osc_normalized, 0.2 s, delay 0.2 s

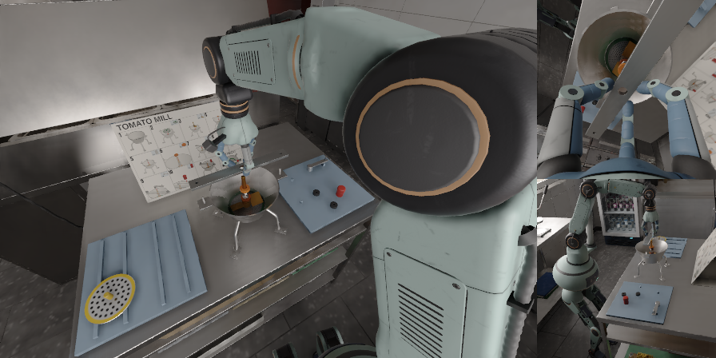R 465 135 270, -1 1 -100, 98 20 -1, 34, tips 0 -28 147, 19 14 145, -19 14 145. Base. Camera 52 186 632, 67 -20 -71, -29 -96 0

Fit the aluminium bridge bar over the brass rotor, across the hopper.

[0.001, 0.005, -0.027, -0.008, 0.017, -0.007, 0.73, 0.000, 0.000, 0.000, 0.000, 0.000, 0.000, 0.000, 0.000, 0.000, 0.000, 0.000, 0.000]
